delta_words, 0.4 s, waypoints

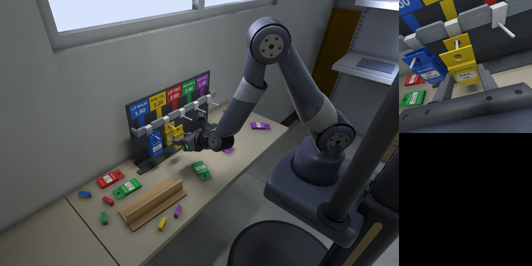R -65 598 770, -66 45 60, 68 0 74, 49. Base. Camera 737, 1 59 80, 100 -2 0

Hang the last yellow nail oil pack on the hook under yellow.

R left 18 down 1 away 16 close 4 B500500500
